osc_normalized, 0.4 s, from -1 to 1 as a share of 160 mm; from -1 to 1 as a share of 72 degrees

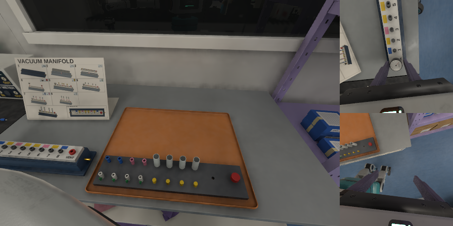R 307 -316 405, 0 0 -100, 0 -100 0, 128. L 115 790 110, 0 0 -100, -92 -39 0, 52. Base. Head 27 42. Camera 145 38 526, 66 34 -67, 45 -89 0

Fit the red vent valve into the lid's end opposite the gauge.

[0.000, 0.000, 0.000, 0.000, 0.000, 0.000, -1.00, 0.046, -0.099, 0.286, -0.001, 0.002, 0.013, 0.19, 0.000, 0.000, 0.000, 0.000, 0.000]
